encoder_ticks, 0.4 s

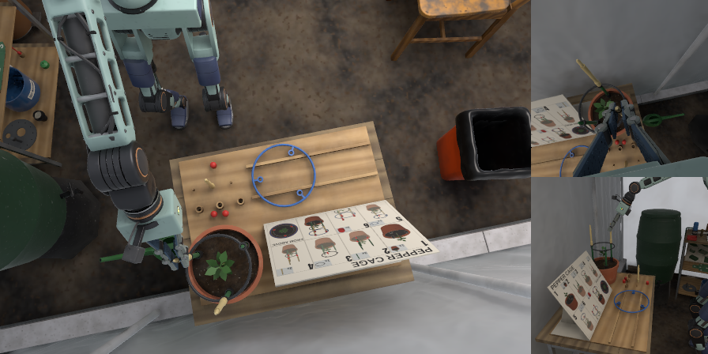R joints -16 34 -7 79 6 34 -3, 730 144 362, 53 10 -84, 20 -98 1, 10. Torso joints 406. Base. Camera 688 327 1097, -17 0 -99, 3 100 0
1862,2431,1970,2950,2111,2440,2010,10,406,0,0,2048

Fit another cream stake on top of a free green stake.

1861,2414,1970,2955,2110,2458,2011,33,406,0,0,2048
